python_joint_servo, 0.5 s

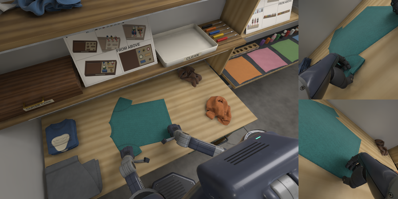R joints 83 16 -125 102 -19 -72 60, 403 -103 16, 0 0 -100, 98 -21 0, 28, tips 15 26 124, 21 68 126, 4 69 125, -12 69 122, -28 71 109. L joints 0 -15 5 107 13 -56 -20, 388 195 15, 0 0 -100, -98 20 0, 22, tips 16 -32 122, 21 -67 124, 5 -70 124, -12 -69 122, -28 -70 109. Torso joints 676. Base. Camera 98 188 1063, 50 -22 -84, -42 -91 -1
right.servo_j([1.453, 0.272, -2.186, 1.777, -0.329, -1.261, 1.043])
right.gripper.move(0.028)
right.move_thumb(0.015, 0.026, 0.124)
right.move_index(0.021, 0.068, 0.126)
right.move_middle(0.004, 0.069, 0.125)
right.move_ring(-0.012, 0.069, 0.122)
right.move_little(-0.028, 0.071, 0.109)
left.servo_j([0.005, -0.270, 0.084, 1.873, 0.231, -0.985, -0.351])
left.gripper.move(0.022)
left.move_thumb(0.016, -0.032, 0.122)
left.move_index(0.021, -0.067, 0.124)
left.move_middle(0.005, -0.070, 0.124)
left.move_ring(-0.012, -0.069, 0.122)
left.move_little(-0.028, -0.070, 0.109)
torso.move(0.676)
base.move(0.000, 0.000, 0.000)

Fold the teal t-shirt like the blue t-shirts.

right.servo_j([1.445, 0.250, -2.146, 1.757, -0.327, -1.244, 1.009])
right.gripper.move(0.011)
right.move_thumb(0.015, 0.034, 0.124)
right.move_index(0.021, 0.057, 0.126)
right.move_middle(0.004, 0.059, 0.125)
right.move_ring(-0.012, 0.059, 0.122)
right.move_little(-0.028, 0.060, 0.109)
left.servo_j([0.002, -0.247, 0.079, 1.845, 0.223, -0.983, -0.343])
left.gripper.move(0.000)
left.move_thumb(0.019, -0.062, 0.110)
left.move_index(0.020, -0.046, 0.118)
left.move_middle(0.005, -0.056, 0.121)
left.move_ring(-0.012, -0.060, 0.122)
left.move_little(-0.028, -0.062, 0.109)
